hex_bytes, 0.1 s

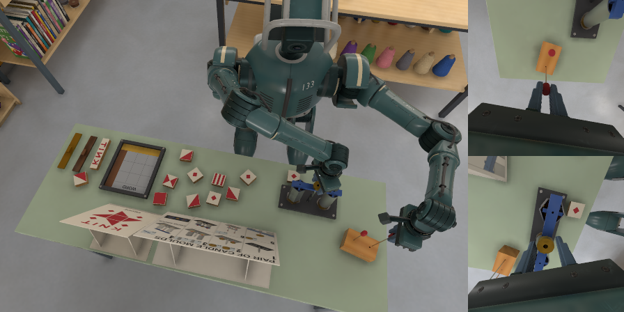R 277 939 380, 0 100 0, -23 0 97, 38. L 462 889 198, -1 100 -1, 39 1 92, 15. Base. Camera 1890, -1 88 47, 100 1 0

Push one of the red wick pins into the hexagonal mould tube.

7FC803803801802578A6C800800800800800800FFF800800800
